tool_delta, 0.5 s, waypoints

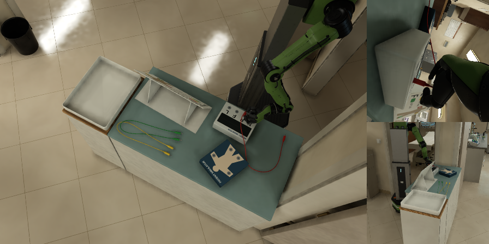R 394 1593 735, -88 27 39, -42 -7 -90, 12, tips 17 28 107, 17 66 107, 6 43 73, -10 40 66. Base. Camera 2526, 3 92 39, 100 -3 0

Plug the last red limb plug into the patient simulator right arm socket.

R472508455480516479498t500500499i500500500m500500501r500500500 B500500500
